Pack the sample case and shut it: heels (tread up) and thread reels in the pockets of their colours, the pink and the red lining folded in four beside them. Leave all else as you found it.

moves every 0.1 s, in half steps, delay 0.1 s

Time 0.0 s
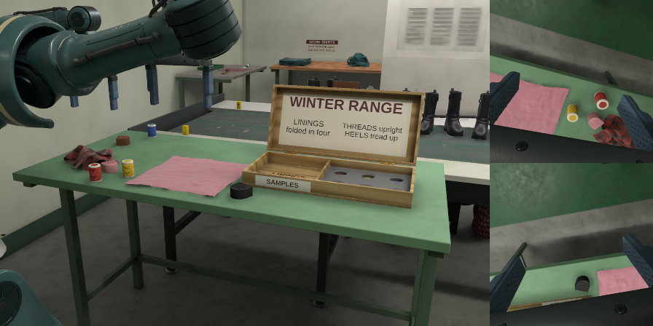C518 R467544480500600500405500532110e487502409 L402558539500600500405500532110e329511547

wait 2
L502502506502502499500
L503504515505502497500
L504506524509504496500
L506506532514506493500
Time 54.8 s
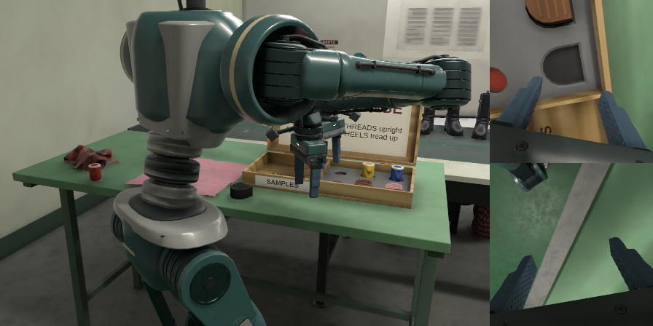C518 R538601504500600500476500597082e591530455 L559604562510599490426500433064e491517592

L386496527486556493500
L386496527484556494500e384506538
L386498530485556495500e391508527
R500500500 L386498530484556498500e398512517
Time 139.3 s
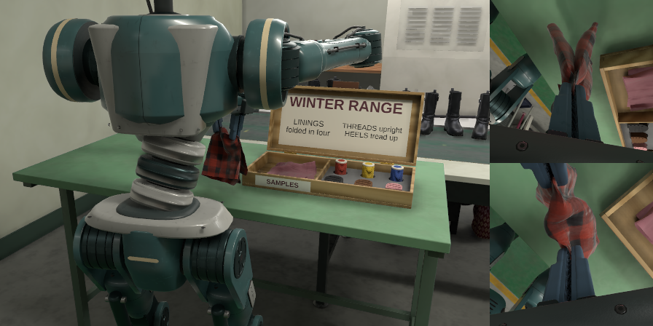C518 R496583558483598506575509566003e574520536 L482582574518592464578509562003e398518583

R601508457507458496500 L577508435506456498500e552478499
R602512454508462497500 L581512430509456499500e569470495
R598512457509464499500 L576512430509458499500e575468491
R574510470506472498500 L558510450507468500500e563474490
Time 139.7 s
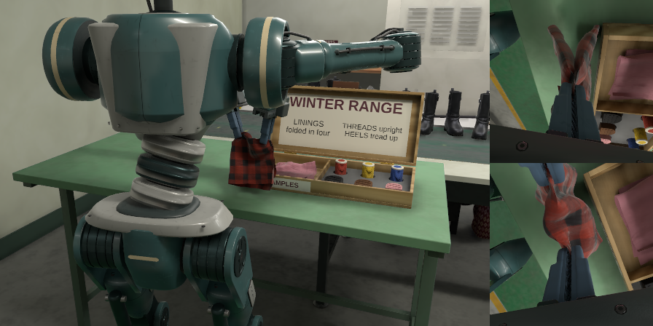C518 R516584548482598506553504585003e589520512 L498584560529593477555504584003e409513583

R548508485506482498500 L537508476506480501500e548480490
R533508495504488499500 L528506484503486501500e542472487
R534506497504488499500 L527506480501488502500e566410459
R536508507504490499500 L528510498506486501500e582380436
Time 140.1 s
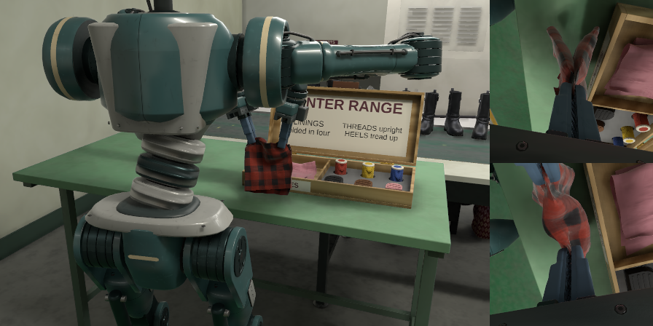C518 R526586545481598508541500591003e594522494 L507585554531594485542501591003e421508580

R536512526509494499500 L528514532512486500500e566422447
R530516550512498500500 L528516553512490500500e540484476
R527520563514500500500 L527520563513494501500e526516495
R527522571514502500500 L529524569513496501500e520534506
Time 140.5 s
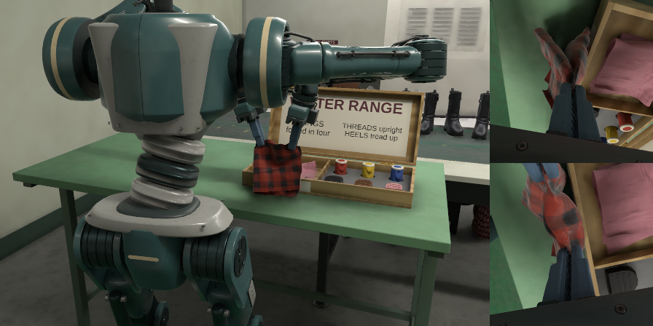C518 R534589554481597516538493592003e594523491 L514589563532595496534493594003e435494570

R528526575516504502500 L531528573514496500500e522540507
R527532578516504502500 L530532578514496500500
R530536578514502500500 L531536580514496500500
R530540578513502498500 L531542580516494499500
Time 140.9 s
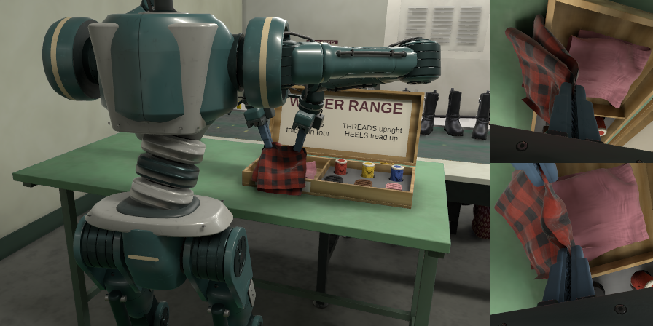C518 R540594568481595525540485590003e594524495 L519594576531595504532485594003e439500572

R530544578515504497500 L530546578515496497500e517570508
R530550574515504497500 L528548575514496496500e504588514
R528552568512504497500 L523550571511496495500e504590509
R526550557509502496500e494510523 L520550563511496495500e504586502
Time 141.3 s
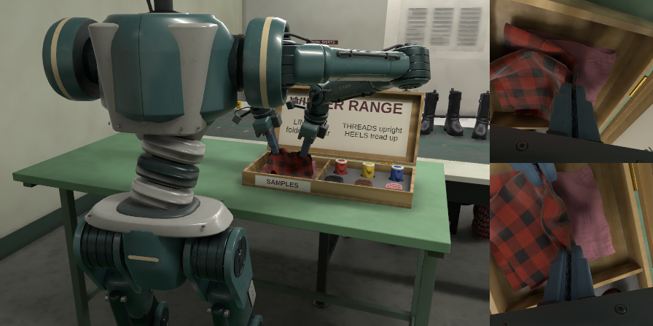C518 R547605586483592535542475587003e591529506 L526605594533593515529475592003e443520573

R523548545508502497500 L517548551e506576494
R515540531 L511540536505498497500e504560492
R509528521502502499500 L505528523e506540494
R505514511 L500516512e501522497
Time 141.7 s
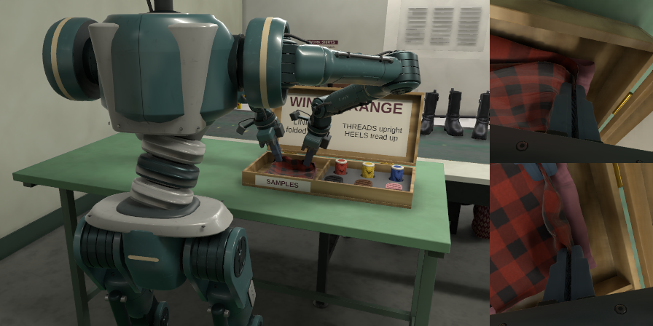C518 R551613593485591538543471586003e589532511 L528613602534592519527471592003e444531572

R501506502502500499500 L501506504502500499500e497510499
hold
hold
hold
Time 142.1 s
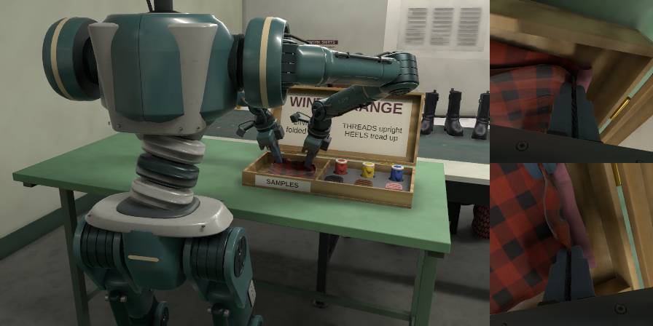C518 R551614593485591539543470585003e588532512 L528615603534592520527470591003e444534572

hold
R502500503500500500523 L501500502500500500523
R503500508 L503498505
R503498512502500499500 L505498511502498499500
R504496514503500498500 L505496516504498499500
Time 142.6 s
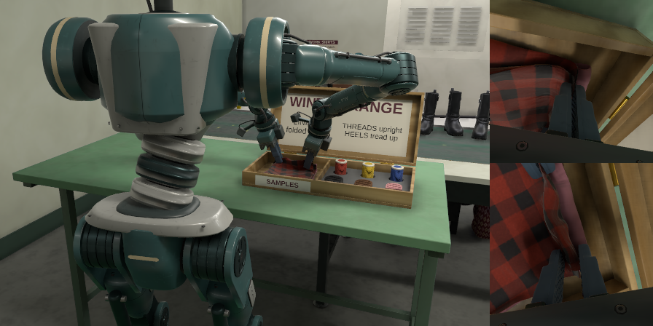C518 R552614594485591539543470585022e588532512 L528614604534592520527470592003e444534572

R507490514504502499500 L505492516
R507482514504502499500 L504484514503500498500
R506466506 L498468504503500498500
R502452492503500498500 L485452495503500498540
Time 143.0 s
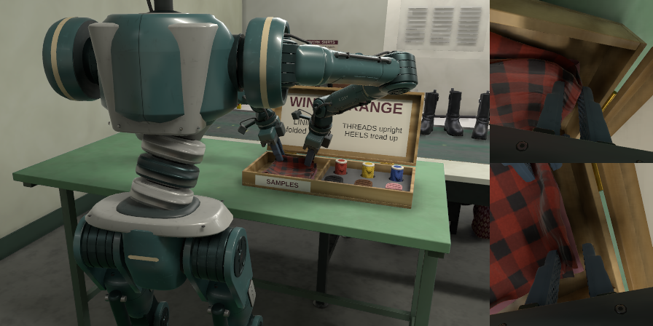C518 R553612597487590542543468584026e588532513 L529612607535591522526468591022e445534571

R501442476502500499500 L466440484500502500540
R499440462 L443436475495504503540
R498444453496498501500 L424440469491506504540
R500448450493494500500 L410448466487506506537
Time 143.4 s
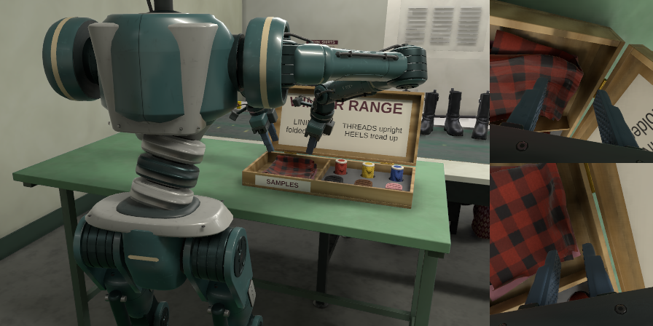C518 R553600591487590542543467584026e591528506 L521600603535591521528469591057e436522577

R505446453489484495500 L409458471486508507500
R508440461488472489540 L418464477484510508500
R512432475487458480540 L430474489482510509500
R517424486487446470540 L440482496482510509500
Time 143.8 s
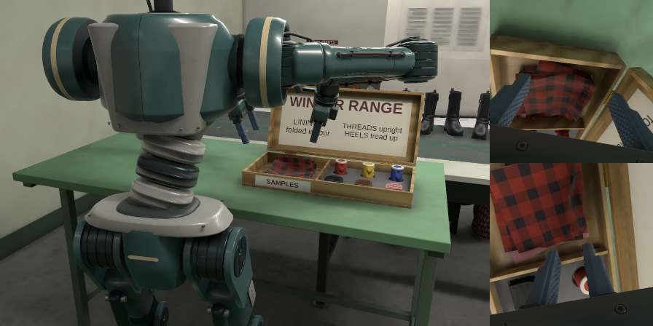C518 R554588582486593534528471591030e593524498 L503591597531594510534479592090e418513581

R522418493489438464540e495466518 L445486503482510509500
R522416497492436462536e493460519 L447486504482510509500
R527418508495436463500e493466519 L453488505484508508500
R534420526499436462540 L462492504487506509500
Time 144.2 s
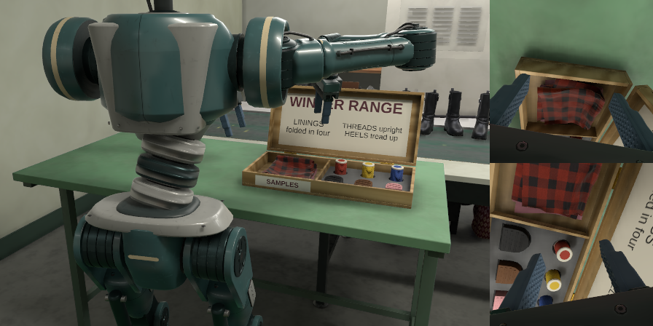C518 R558571581498597524479476595066e592518500 L492588598525597495542493591090e409513583

R540428550501436461534 L476494504492504506500
R549434571504436459500 L485496503495504503500
R553438587510438460500
R554438596514440462500
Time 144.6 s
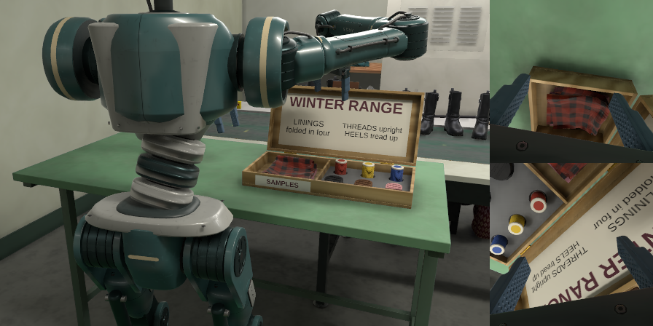C518 R567556592513595529434487574102e590512507 L487586598522597489545500589090e406514583

R550444594516444466500
R542452582517452472500
R531466561516464480500
R521478539511478488500e497492502
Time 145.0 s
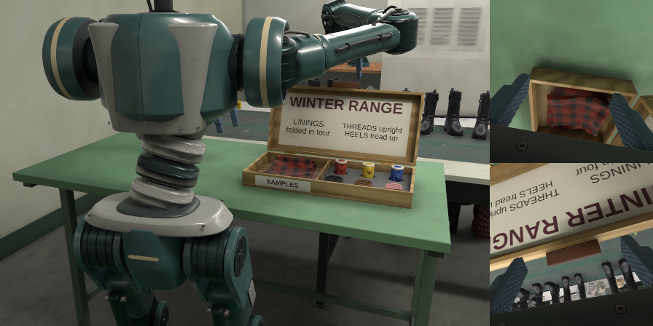C518 R578544611520586547409499541105e586509515 L487586598522597489545500589090e406514583

R510490519506490494500
R502496506503496498500
hold
hold
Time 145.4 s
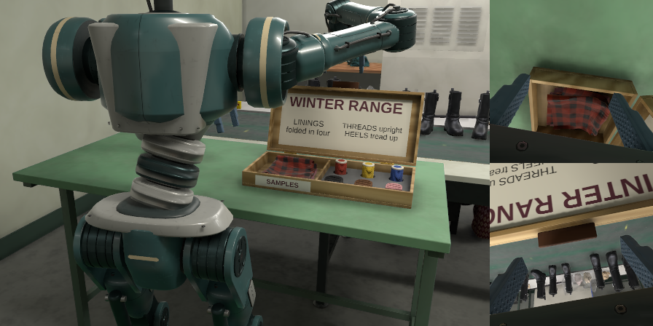C518 R579542614520584551407500536105e586508515 L487586598522597489545500589090e406514583

hold
hold
R502508503497500502500
R506516508492500503500
R509530513489500505500
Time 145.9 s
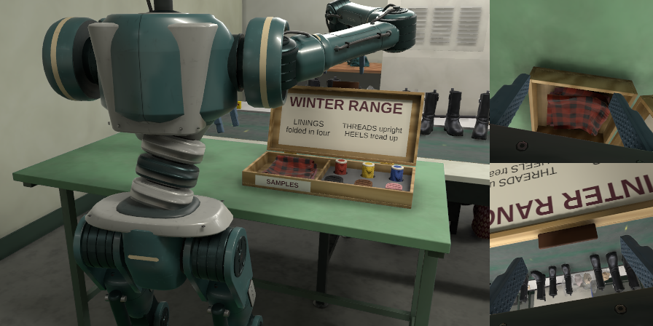C518 R579543614519585550407500536105e586508515 L487586598522597489545500589090e406514583

R512542518483500507500
R513548520481500508500
R513544520481500508500
R510534515486502504500
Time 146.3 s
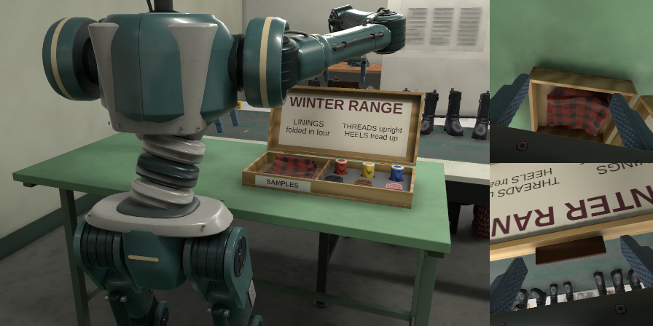C518 R582552618515591539407500536105e582510522 L487586598522597489545500590090e406514583

R506522508489500502500
R502510503
hold
hold
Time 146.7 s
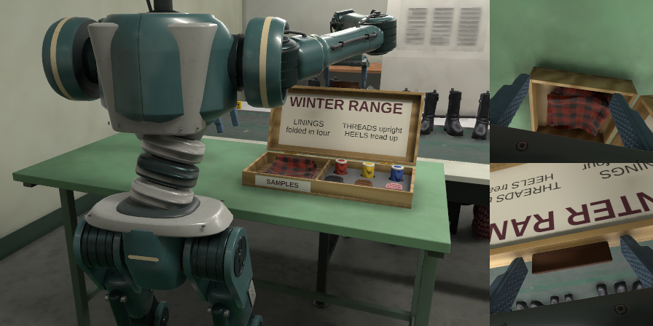C518 R583555620512593534407499536104e579511527 L487586598522597489545500589090e406514583

R501506502499502498464
hold
R504506499
hold
hold
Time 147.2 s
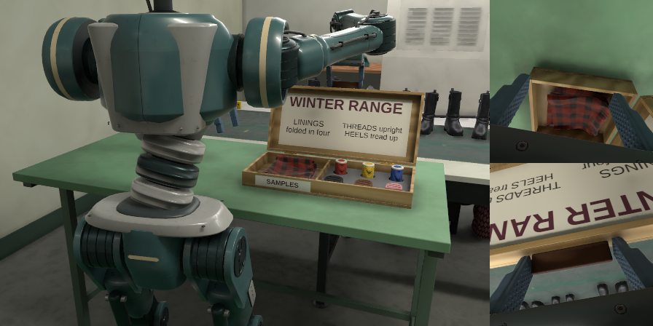C518 R583555620513593533407500537085e579511528 L487586598522597489545500589090e406514583

hold
R497506499499498498500
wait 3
R495502489
R488498474497498499500
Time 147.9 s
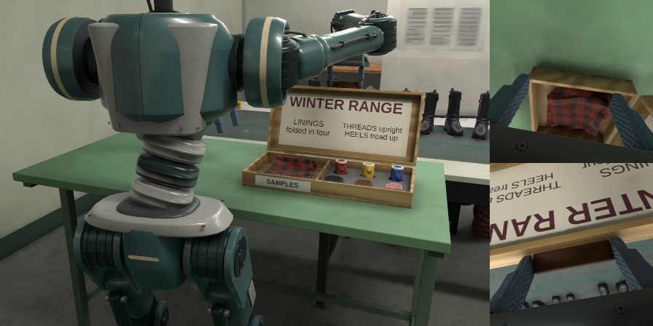C518 R583555620513593534407499537084e579511527 L487586598522597489545500589090e406514583

R479494449494498499500
R472492428491498501500
R466494412491498501500
R464500406489500502500
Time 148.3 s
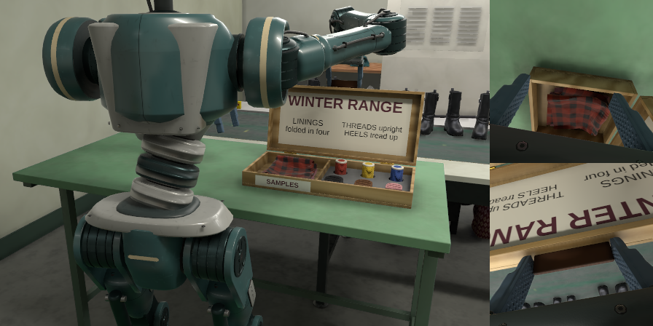C518 R580553611512594533407499537084e584510520 L487586598522597489545500589090e406514583

R462508403489500502500
R462516403489500502500
R463526404489498502500e521508441
R464536406489498502500e517510443
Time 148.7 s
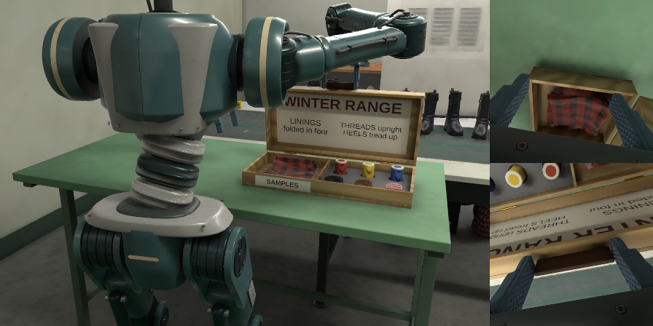C518 R571553589510596527407499537084e591512503 L487586598522597489545500589090e406514583

R467544409489498502500
R468554411488496500500
R471562416488496500500
R473570422488496500500
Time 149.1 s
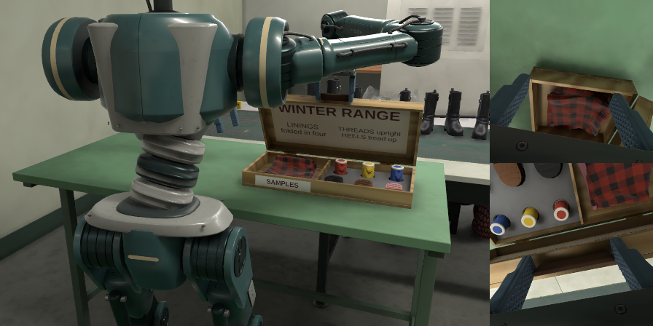C518 R564560573507597523407498538084e593515494 L487586598522597489545500589090e406514583

R475576430488496500500
R479582435488498500500
R481588443491498501500
R484590451491498501500
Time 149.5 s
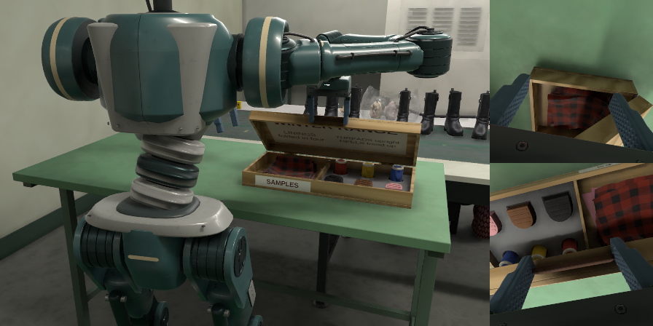C518 R558574557506598516407499537084e594520485 L487586598522597489545500589090e406514583

R487594458492498503500
R490592466494498502500
R493586476495498503500
R496576483
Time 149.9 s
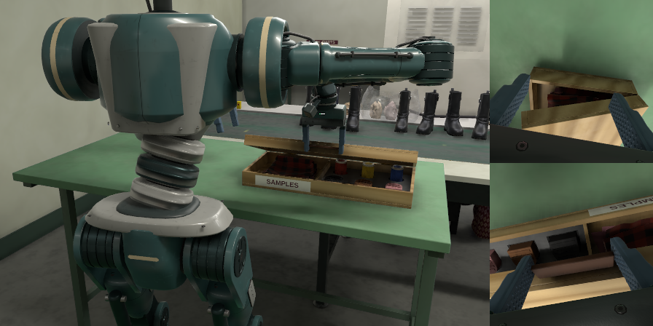C518 R554594546505599510407501537084e595525483 L487586598522597489545500590090e406514583

R499560491498498504500
R501546494498496504500e500502512
R502532499
R503524501
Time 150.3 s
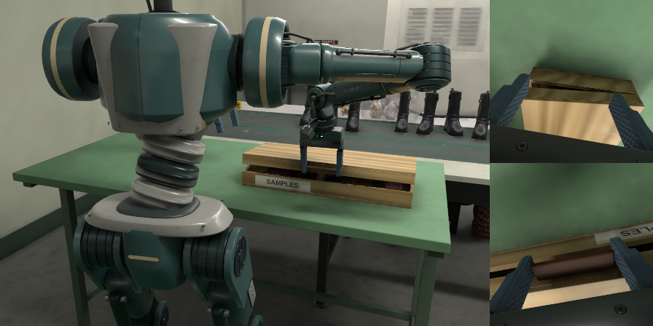C518 R553606544503600507407501538084e595526486 L487586598522597489545500590090e406514583

R503514501501496502500
R504508502499496503521
R504504502
hold
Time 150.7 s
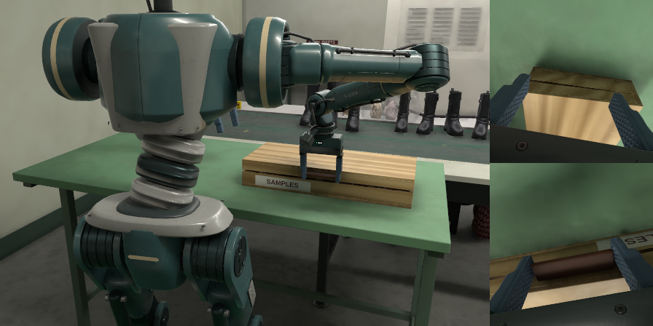C518 R553609544503600506407501538086e594526486 L487586598522597489545500590090e406514583

hold
hold
hold
hold
hold
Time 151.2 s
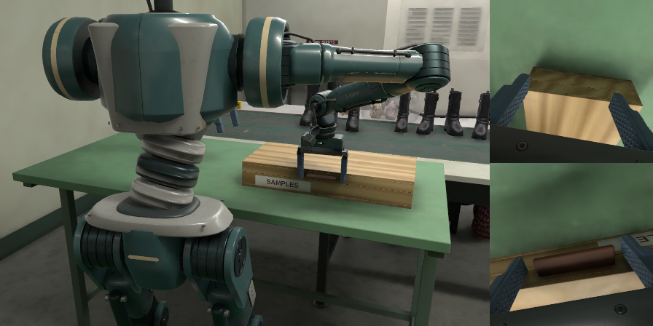C518 R554609544502600506407500536105e594526486 L487586598522597489545500589090e406514583

R500498500
R499492498
R498480497
R497462492
R500442488497500499500
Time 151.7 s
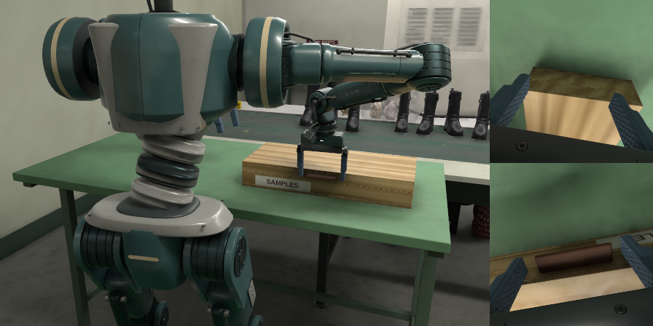C518 R553605543502600507407500536105e595526483 L487586598522597489545500589090e406514583

R501424483496502501500
R500412478494502502500
R502412477492500503500
R501422480492500503500
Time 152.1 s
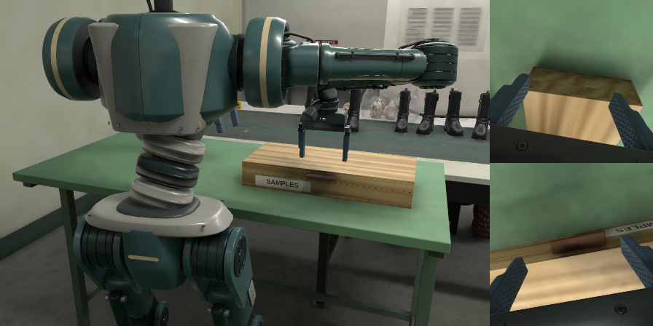C518 R553590539501600504407500537105e594524478 L487586598522597489545500589090e406514583

R502444484494500502500
R501466490
R501484497
R500496500
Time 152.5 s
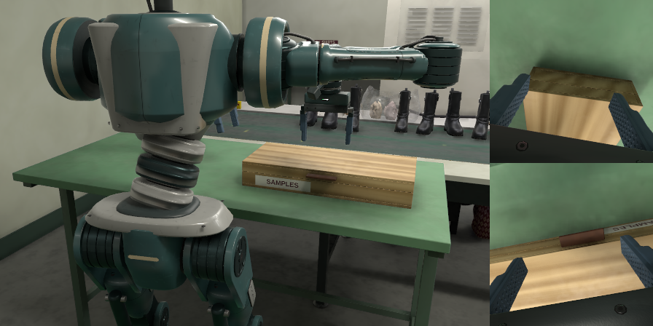C518 R553579537500600501407500536105e594523474 L487586598522597489545500590090e406514583

hold
hold
hold
hold
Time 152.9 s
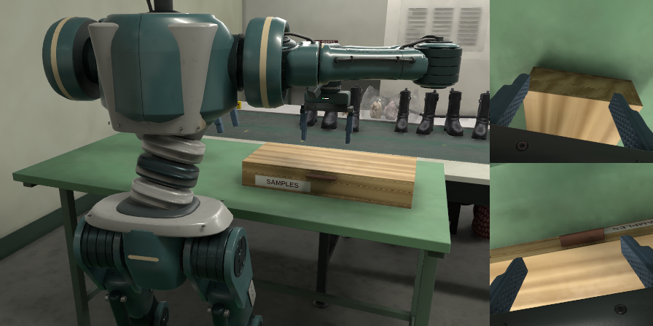C518 R553579537500600500407500536105e594523474 L487586598522597489545500590090e406514583

hold
hold
hold
hold
